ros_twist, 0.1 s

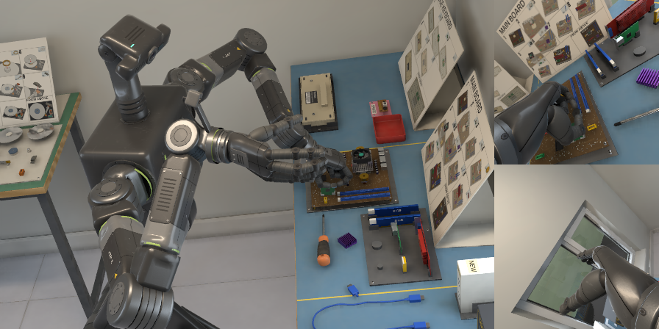R 455 -267 652, 87 49 1, 49 -87 -5, 96, tips 15 -12 123, 21 106 124, 4 106 125, -13 107 122, -28 104 102. L 354 321 59, 0 0 -100, -96 -30 0, 7, tips 18 -30 107, 18 -61 108, 6 -44 65, -10 -42 57, -22 -42 52. Base. Camera 751 -1354 1435, -29 76 -59, 96 24 -16

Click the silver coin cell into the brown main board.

right_twist: {linear: {x: 0.000, y: 0.000, z: 0.000}, angular: {x: 0.00, y: 0.00, z: 0.00}}
right_gripper: {position: 0.096}
right_thumb: {thumb_x: 0.000, thumb_y: 0.000, thumb_z: 0.000}
right_index: {index_x: 0.000, index_y: 0.000, index_z: 0.000}
right_middle: {middle_x: 0.000, middle_y: 0.000, middle_z: 0.000}
right_ring: {ring_x: 0.000, ring_y: 0.000, ring_z: 0.000}
right_little: {little_x: 0.000, little_y: 0.000, little_z: 0.000}
left_twist: {linear: {x: -0.113, y: 0.182, z: -0.034}, angular: {x: 0.00, y: -0.02, z: -0.14}}
left_gripper: {position: 0.000}
left_thumb: {thumb_x: 0.000, thumb_y: 0.000, thumb_z: 0.000}
left_index: {index_x: 0.000, index_y: 0.000, index_z: 0.000}
left_middle: {middle_x: 0.000, middle_y: 0.000, middle_z: 0.000}
left_ring: {ring_x: 0.000, ring_y: 0.000, ring_z: 0.000}
left_little: {little_x: 0.000, little_y: 0.000, little_z: 0.000}
cmd_vel: {linear: {x: 0.000, y: 0.000}, angular: {z: 0.00}}
